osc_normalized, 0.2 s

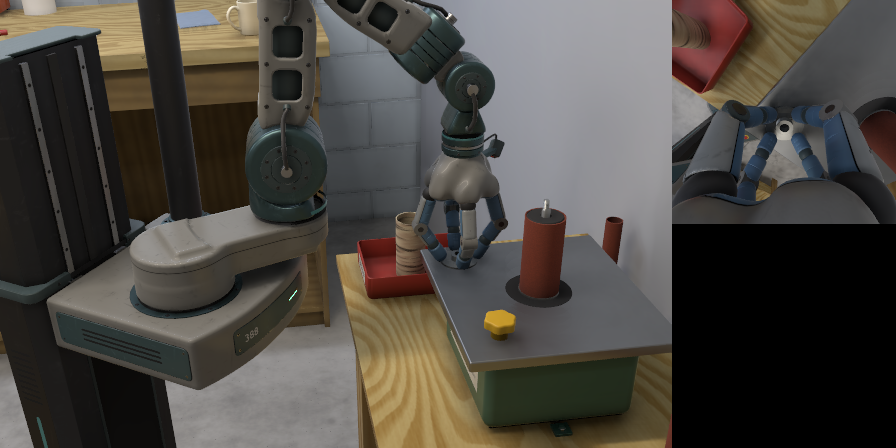R 371 267 169, 0 0 -100, 51 -86 0, 36, tips 0 -26 158, 27 0 158, 0 28 158, -28 0 157. Base. Camera 675 -702 712, -42 79 -44, 89 45 -4

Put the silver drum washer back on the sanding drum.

[0.000, 0.000, 0.039, 0.000, -0.001, 0.007, 0.74, 0.000, 0.000, 0.000, 0.000, 0.000, 0.000, 0.000, 0.000, 0.000, 0.000, 0.000, 0.000, 0.000, 0.000, 0.000]
